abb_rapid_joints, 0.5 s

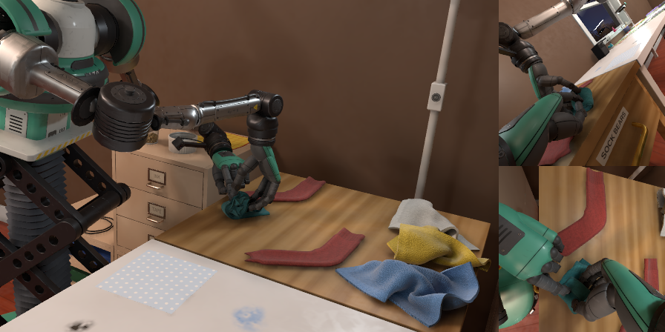R joints 79 9 -79 73 68 -91 24, 486 22 220, -47 -37 -80, 64 48 -60, 26, tips 15 27 125, 21 68 125, 4 67 126, -12 67 122, -27 69 109. L joints 1 40 -20 117 73 -32 -45, 442 82 179, 30 -40 -86, -52 69 -50, 0, tips 33 -78 94, 29 -108 122, 6 -41 64, -10 -37 59, -22 -37 55. Torso joints 201. Base. Camera 748 -1023 670, -22 92 -33, 97 25 7
T_ROB_R: MoveAbsJ [79.4,9.5,-79.1,72.6,67.6,-90.8,23.9], vmax, fine, tool0;
T_ROB_R: g_MoveTo 25.8;
T_ROB_R: Set_thumb [15.1,26.9,124.6];
T_ROB_R: Set_index [21.0,68.2,125.5];
T_ROB_R: Set_middle [3.6,67.3,125.7];
T_ROB_R: Set_ring [-12.4,67.4,121.5];
T_ROB_R: Set_little [-27.5,69.2,109.4];
T_ROB_L: MoveAbsJ [1.3,39.7,-19.9,116.8,72.9,-32.0,-44.6], vmax, fine, tool0;
T_ROB_L: g_MoveTo 0.0;
T_ROB_L: Set_thumb [32.5,-77.7,94.0];
T_ROB_L: Set_index [28.9,-108.0,121.9];
T_ROB_L: Set_middle [5.7,-40.5,63.9];
T_ROB_L: Set_ring [-10.3,-37.2,58.7];
T_ROB_L: Set_little [-22.4,-37.3,55.0];
Set_torso [200.8];
Set_base [0.0,0.0,0.0];

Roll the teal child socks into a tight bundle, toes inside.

T_ROB_R: MoveAbsJ [77.3,21.6,-78.7,92.9,60.0,-79.7,31.9], vmax, fine, tool0;
T_ROB_R: g_MoveTo 39.2;
T_ROB_R: Set_thumb [15.0,17.7,124.6];
T_ROB_R: Set_index [21.0,75.5,125.6];
T_ROB_R: Set_middle [3.5,76.0,125.8];
T_ROB_R: Set_ring [-12.4,76.8,121.6];
T_ROB_R: Set_little [-27.6,78.6,109.4];
T_ROB_L: MoveAbsJ [1.3,39.7,-19.8,117.0,72.8,-32.0,-44.4], vmax, fine, tool0;
T_ROB_L: Set_thumb [32.4,-77.6,93.9];
T_ROB_L: Set_index [28.9,-110.1,120.9];
T_ROB_L: Set_middle [5.7,-40.6,64.0];
T_ROB_L: Set_ring [-10.4,-37.3,59.2];
T_ROB_L: Set_little [-21.8,-37.5,55.3];
Set_base [-0.1,0.0,0.0];
